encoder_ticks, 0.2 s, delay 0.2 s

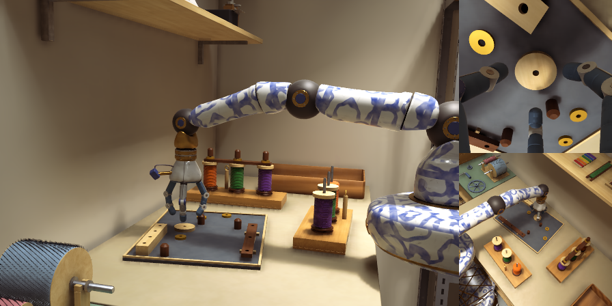R joints 6 76 4 33 -4 71 72, 711 -53 837, 0 0 -100, 25 -97 0, 67, tips 0 -42 146, 36 21 147, -36 21 147. Torso joints 552. Base. Camera 258 1121 1189, 27 -95 -14, -96 -27 2
2115,2909,2093,2429,2003,2853,2864,67,0,-42,146,36,21,147,-36,21,147,552,0,0,2048

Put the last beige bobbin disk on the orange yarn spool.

2115,2921,2093,2418,2004,2853,2863,67,0,-41,146,36,21,147,-36,21,147,552,0,0,2048
